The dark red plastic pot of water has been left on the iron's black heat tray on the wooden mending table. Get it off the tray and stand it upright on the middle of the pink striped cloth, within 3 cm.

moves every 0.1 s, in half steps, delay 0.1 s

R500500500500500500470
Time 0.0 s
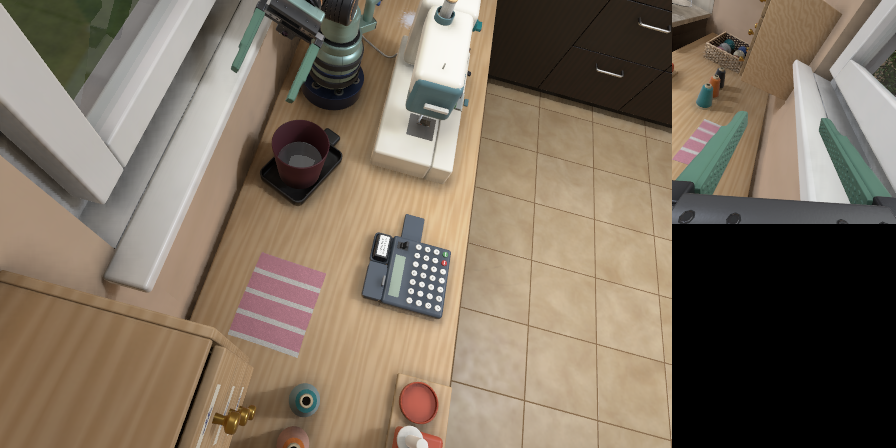C567 R488621354464526410411461524080

R510502501503498497500
R527504501507494496500
R547512506515488493500
R564524512522484488500
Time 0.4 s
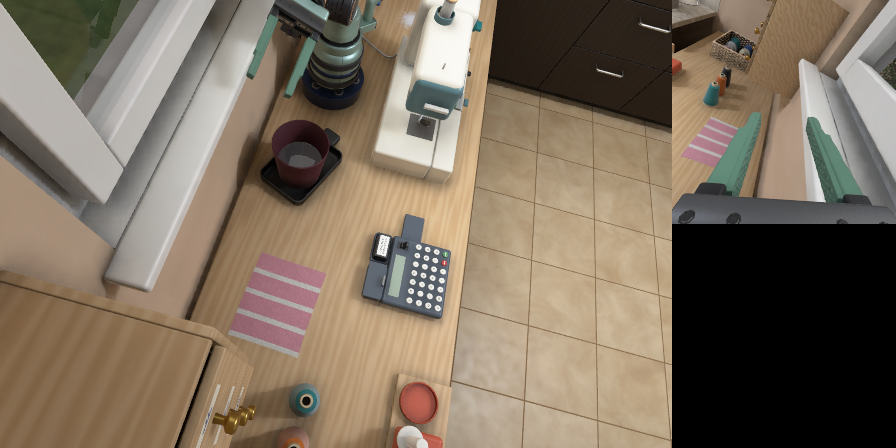C567 R491622355468530410410462520050

R570536517528484485500
R567546520534486485500
R557556524535488487500
R550562529537490488500
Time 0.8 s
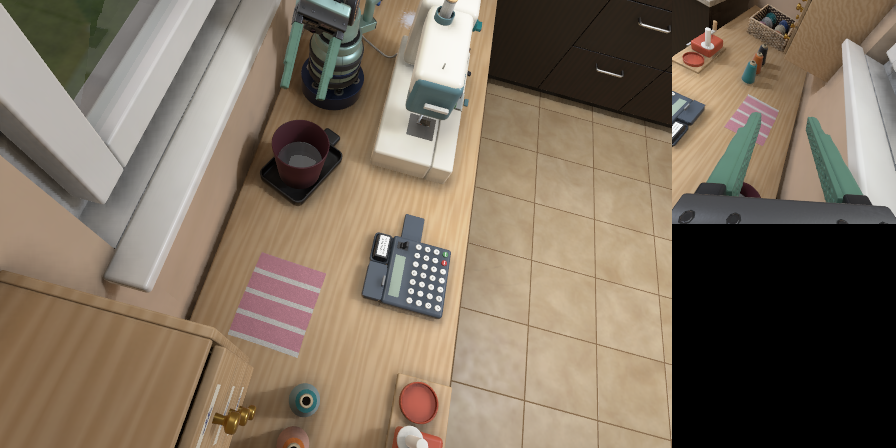C567 R505630359481551416405469503050

R544568532537492488500
R537572533538494489500
R530578535538494489500
R526580536538496492500
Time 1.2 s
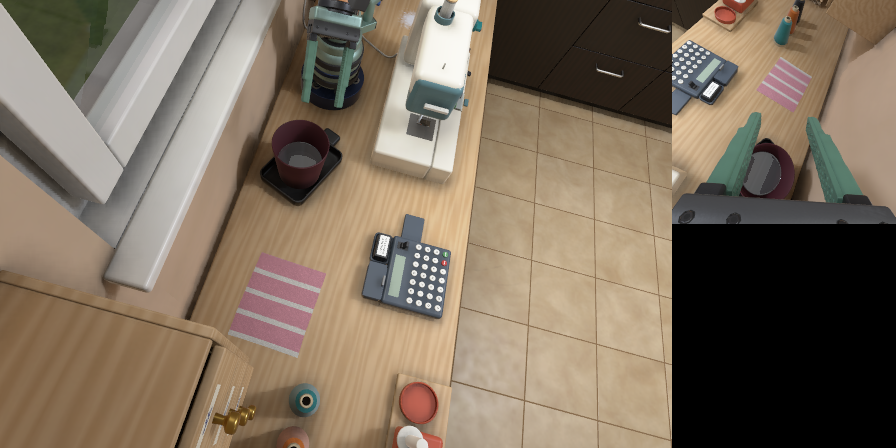C567 R513646366490575435403478490050

R523584536538498492500
R520586536538500492500
R516588535539500494500
R513590535539500494500
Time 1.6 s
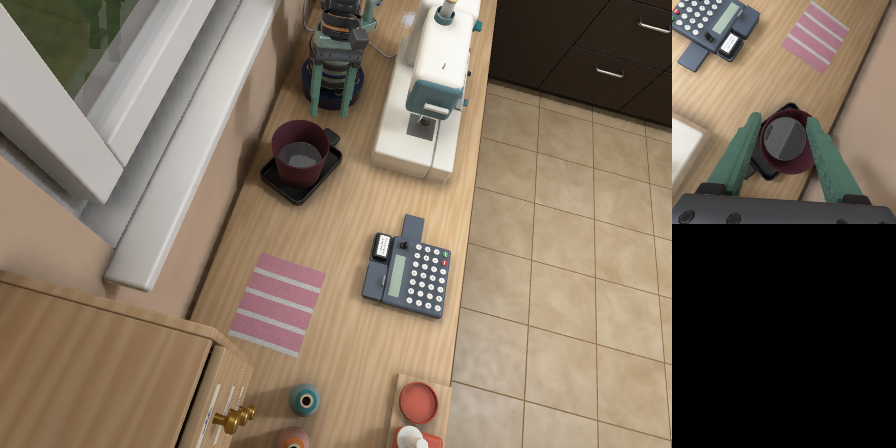C567 R517662373495589454402486485050

R512590534538502495500
R510590530535502495500
R507578521531500497500
R506558514523500497500
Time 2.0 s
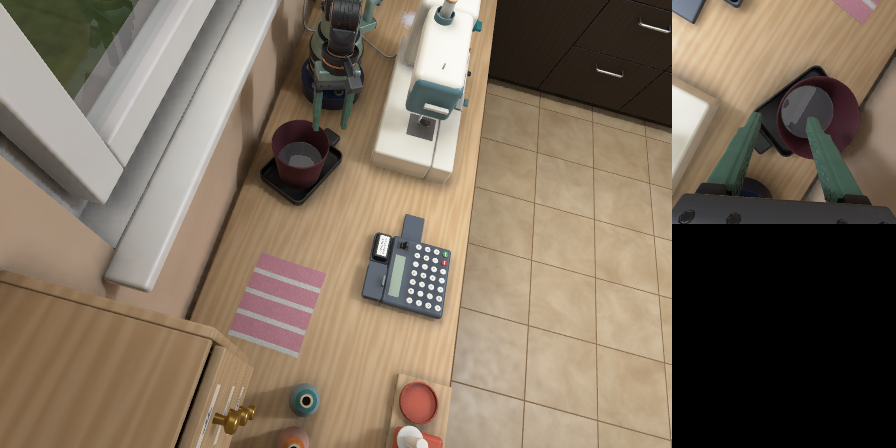C567 R519681380498598480402495483050

R504532504513500498500
hold
R501502501
hold
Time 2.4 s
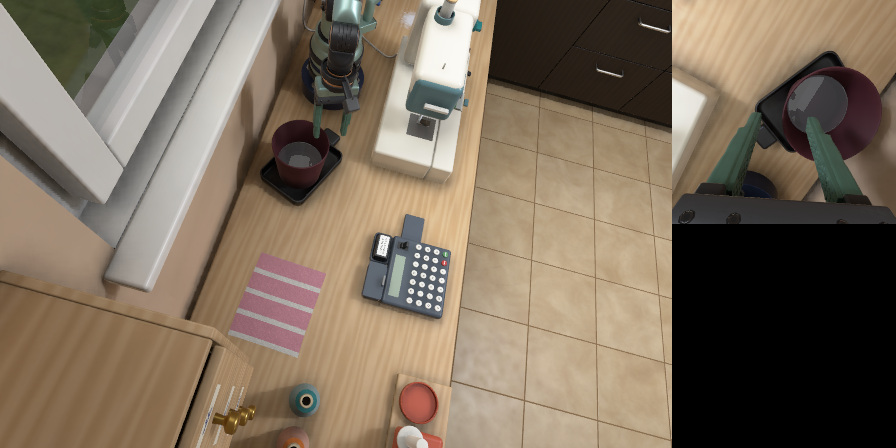C567 R520687381499599488402497482050

R500500500
R499508499
R500522497
R499544496500502500500
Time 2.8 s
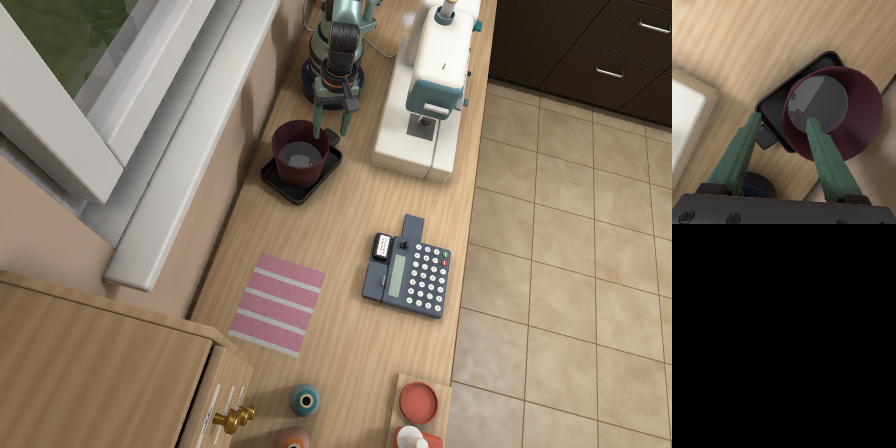C567 R520688381499599488402497482050

R497560494
R496566496
R497560497
R497546497
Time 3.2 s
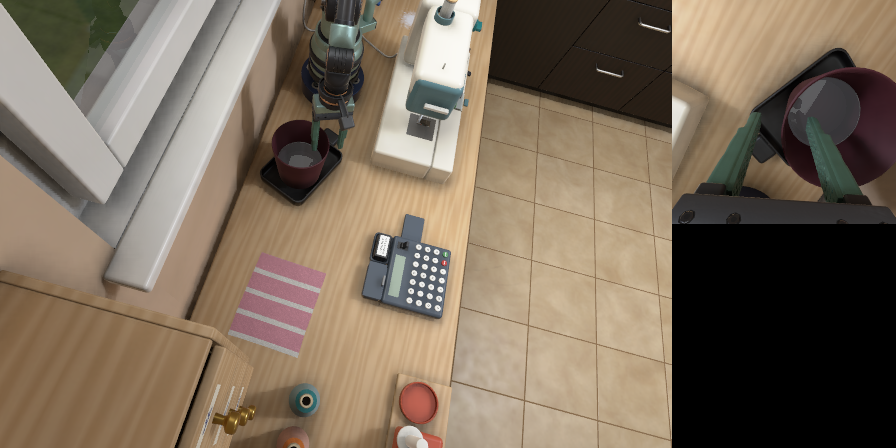C567 R519701380499599488401497483050

R497534497
R499520499
hold
hold
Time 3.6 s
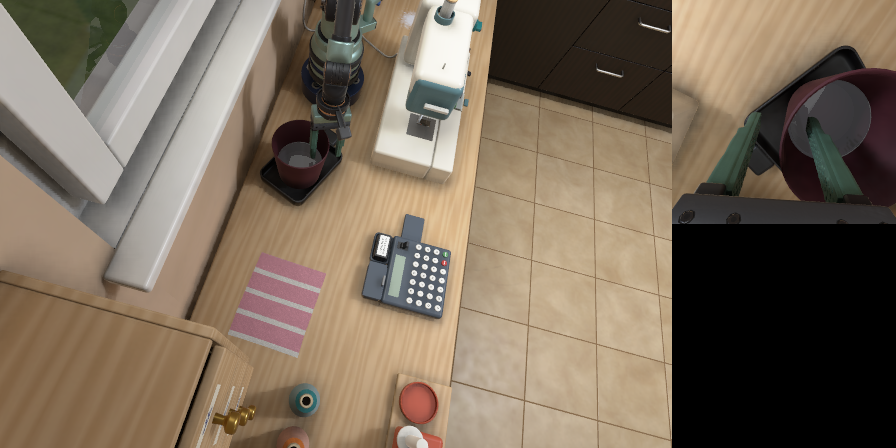C567 R519706380499599488401497483050

R500498500500502500460
R500500500500502500460
R500500500500500500460
R500500500500500500462
hold
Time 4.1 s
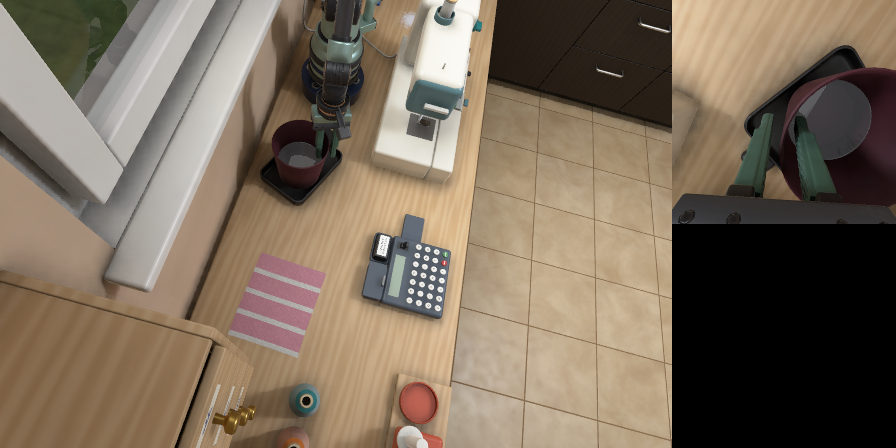C567 R519706380499599488401497484010

hold
hold
hold
hold
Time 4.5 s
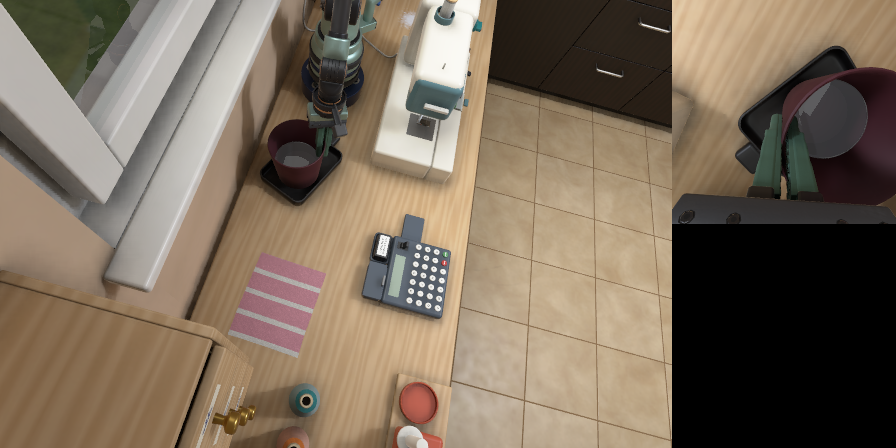C567 R517705379498599487401496484004

hold
hold
R524502501
R524490501
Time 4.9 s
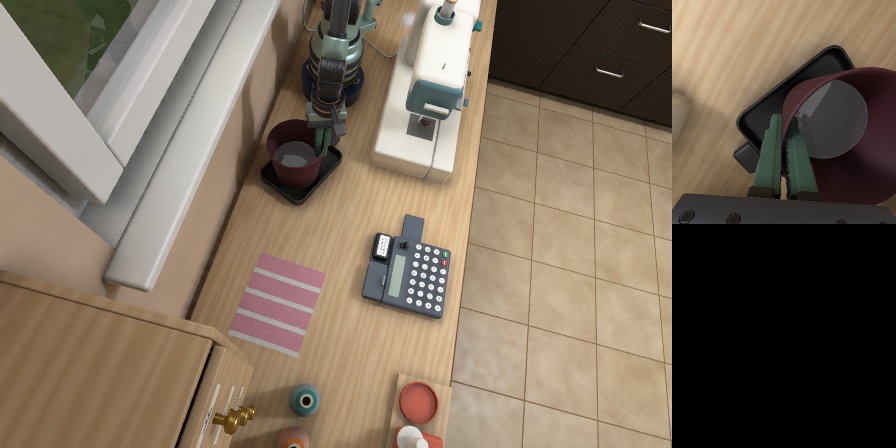C567 R516705379498599487401496483004

R521470501
R513450498
R499446499
R496456499
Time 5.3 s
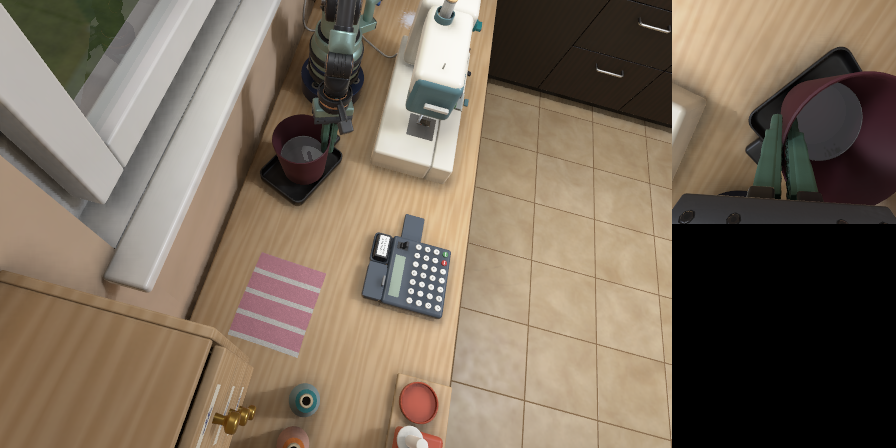C567 R520698380499599488401497484004

R494472500
R494486500
hold
hold
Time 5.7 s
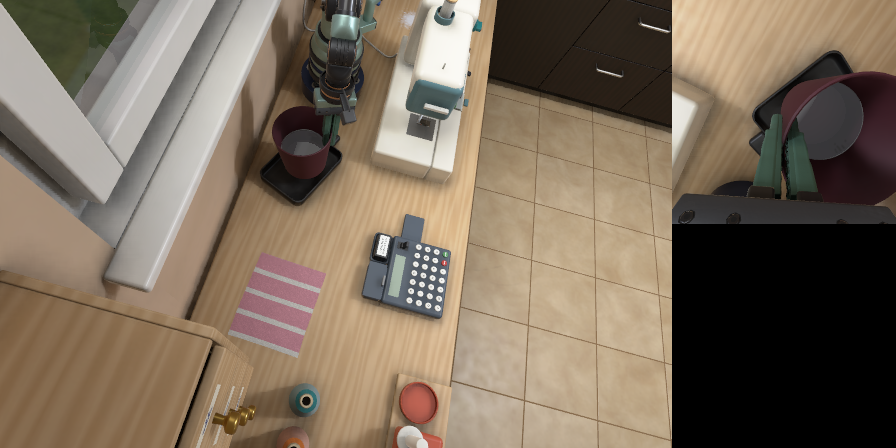C567 R520694380499599488401497484004

hold
hold
R492498500499500501500
R489498500
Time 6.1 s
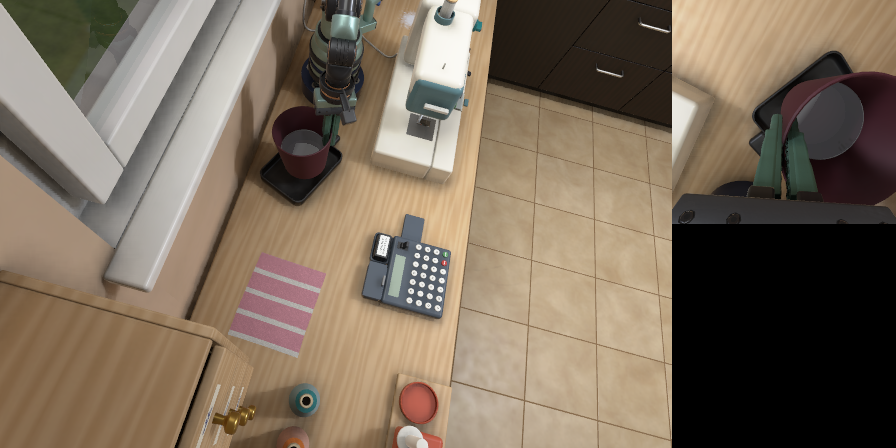C567 R520694380499599488401497484004

R490498499
hold
hold
R493498485500496503500
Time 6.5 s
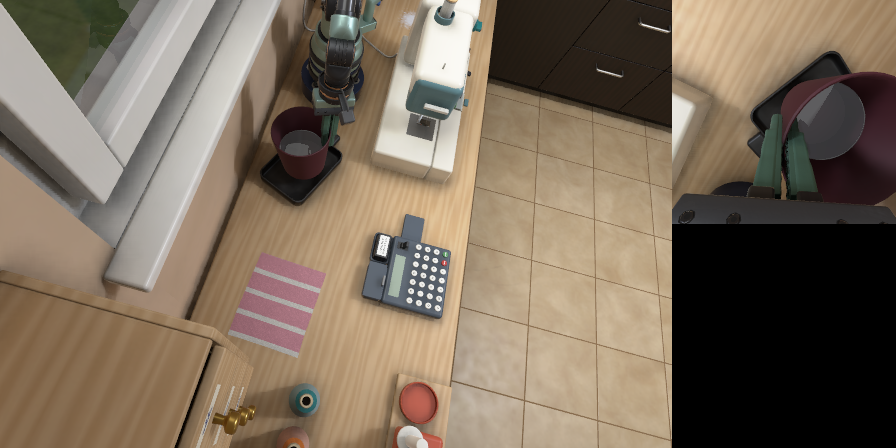C567 R519694379499599488401497484004

R488498466500494503500
R485496441499490504500
R483496423497488503500
R483496403496484504500
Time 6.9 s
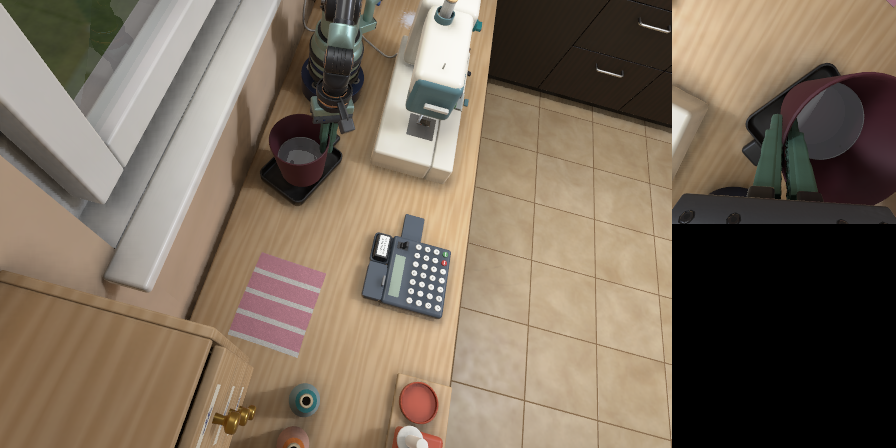C567 R518694371499599488402496479004

R480498391497482506500
R477498386497482506500
R477498386496482504500
R478496387494482506500
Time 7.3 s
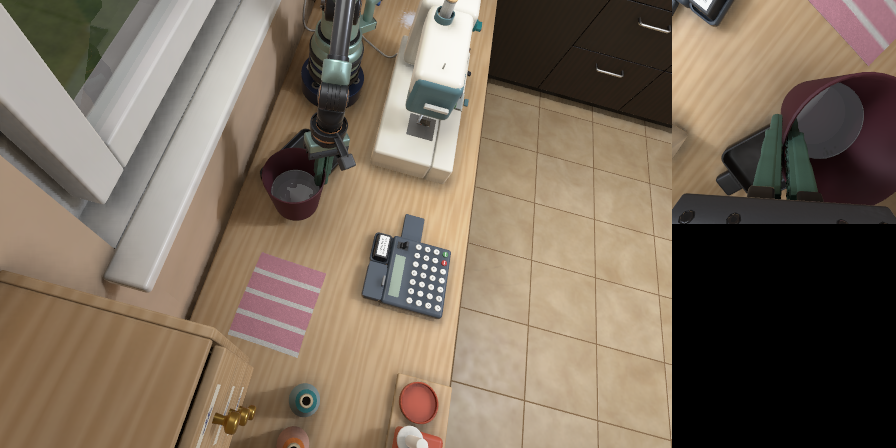C567 R515694351499599487405495468004

R478496387496482504500
R477496386497482506500
R477498386494480506500
R477502386494480506500
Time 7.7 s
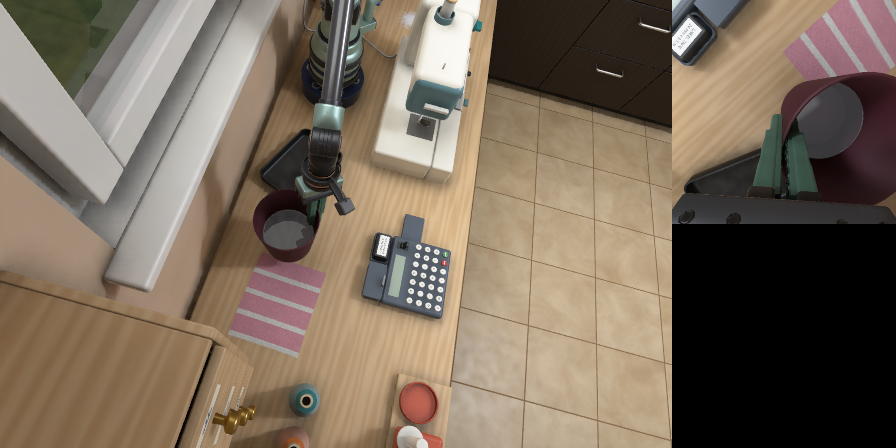C567 R511695325498599486411492455004

R478510390494482506500
R481524407496486504500
R483536428496488504500
R488536455
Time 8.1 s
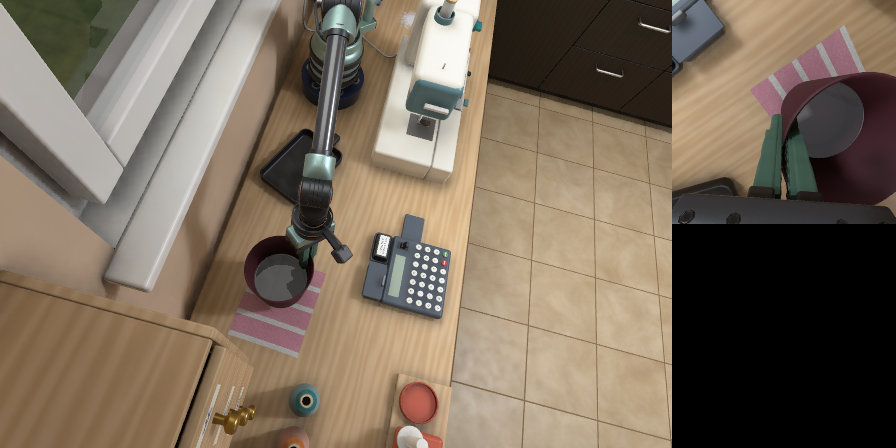C567 R508698306498599484417489445004

R493528479497498503500
R496514493
hold
R496496499
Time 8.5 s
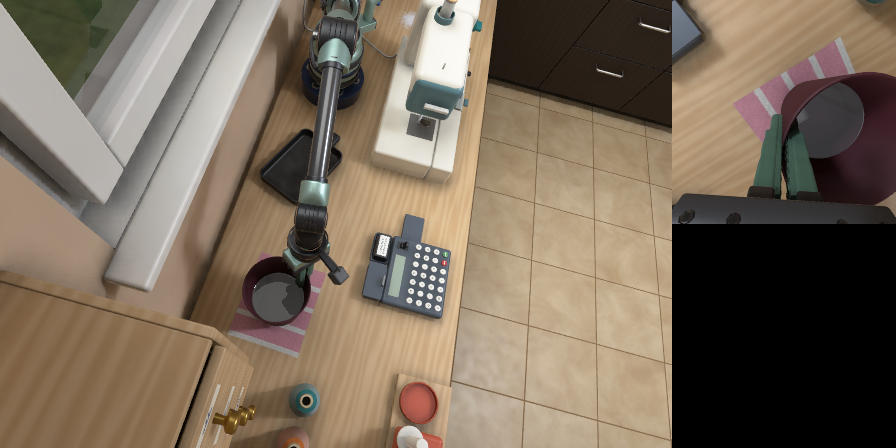C567 R506705300498599483419488443004

hold
hold
hold
R499496499
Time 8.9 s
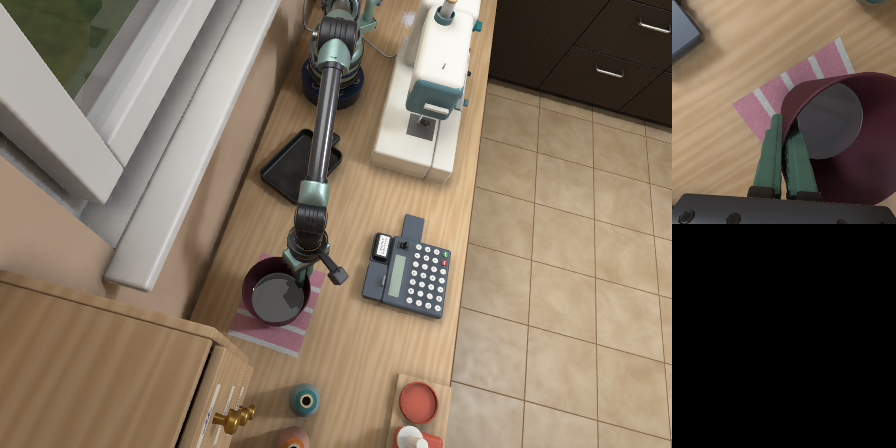C567 R506705300498599483419488443004

hold
hold
R497496500
hold
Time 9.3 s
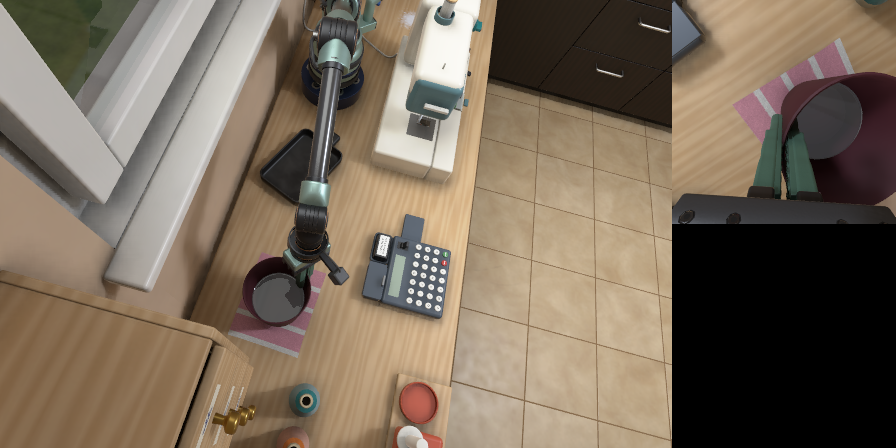C567 R507705300498599483419488443004

hold
R497500500
R497504500
R497508500
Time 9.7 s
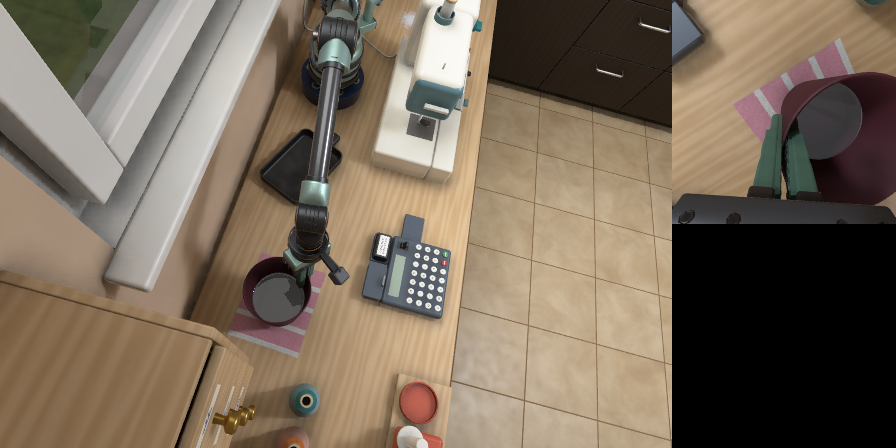C567 R507705300498599483419488443004

R496510499
R494510500
R494508500
R500498500
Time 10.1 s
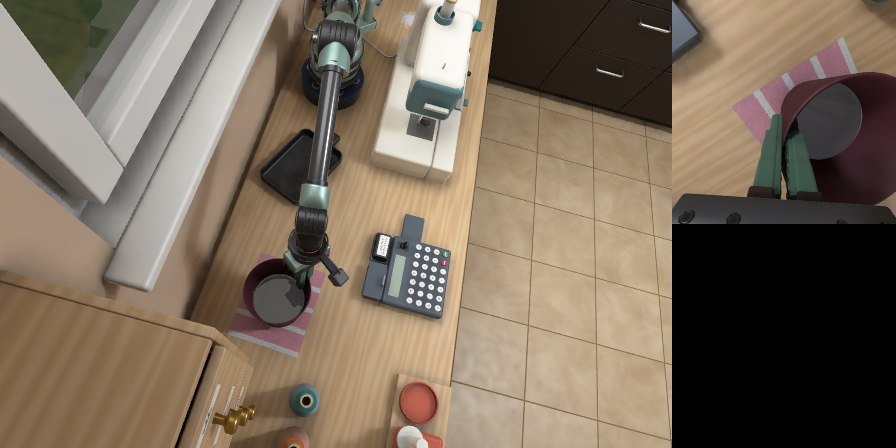C567 R506707300498598483419488443004

R503496500
R503496500499500501500
hold
hold
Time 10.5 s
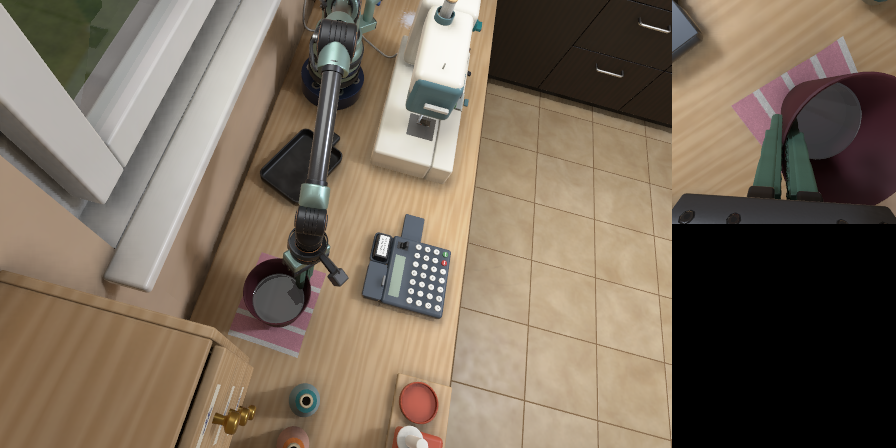C567 R507707300498598483419488443004

hold
R496500499500500500540
R496500499500500500540
R496502501500500500538
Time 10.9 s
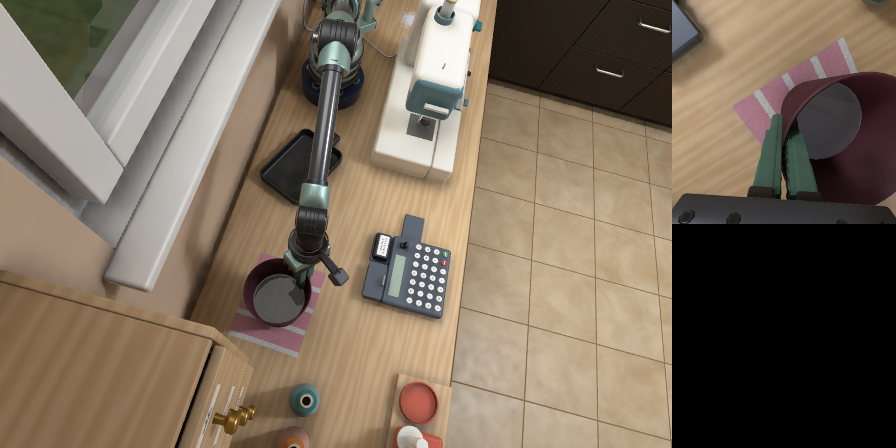C567 R507707300498598483419488443013

hold
hold
hold
R500500500
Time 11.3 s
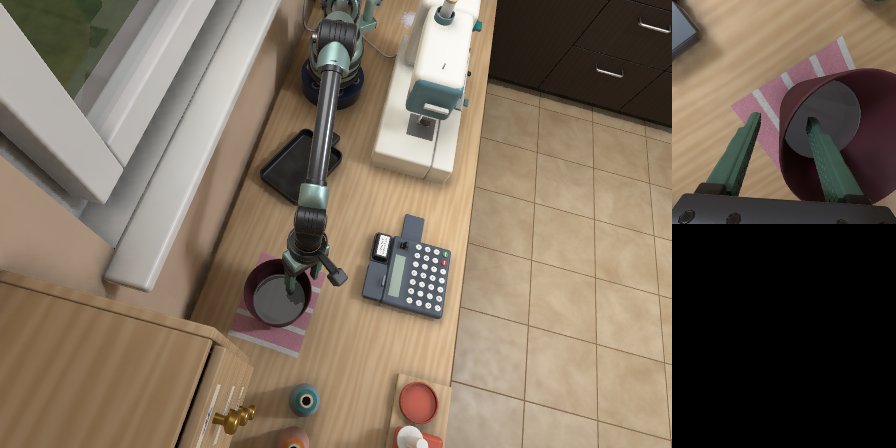C567 R506707300498598483419488443051

R500492500
R500482503497500500500
R500462506494500500500
R500446508492500500500
